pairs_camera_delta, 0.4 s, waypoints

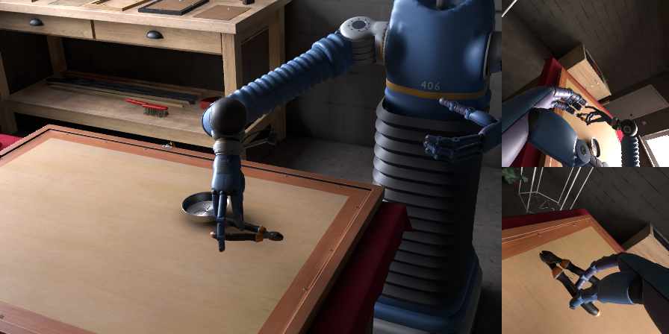R -26 120 1471, 15 87 47, -22 50 -84, 58, tips 15 35 145, 25 62 142, 5 154 132, -12 56 139. L 405 -100 1405, -92 -25 29, 38 -68 63, 116, tips 15 27 139, 23 -111 142, 6 -111 142, -11 -111 137. Camera 894, -4 -89 -46

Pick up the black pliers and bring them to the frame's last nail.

R: position x=+13 y=-46 z=+74 rotation rx=-0.8 ry=-22.9 rz=-10.8 grip=-15 thumb thumb_x=+2 thumb_y=+32 thumb_z=-7 index index_x=-2 index_y=-15 index_z=-5 ring ring_x=+1 ring_y=-11 ring_z=-5 | L: position x=+0 y=+0 z=+0
